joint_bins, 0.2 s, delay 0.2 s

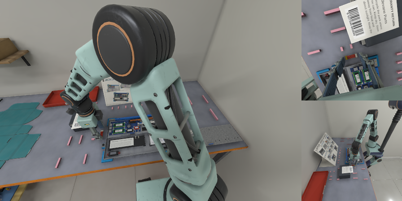R joints -36 27 15 107 -13 46 -32, 364 349 836, 7 0 -100, 100 0 7, 56. Torso joints 243. Base. Camera 2 124 1383, 71 -10 -69, -14 -99 0

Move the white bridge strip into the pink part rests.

140 119 129 136 133 129 116 21 128 128 128 128
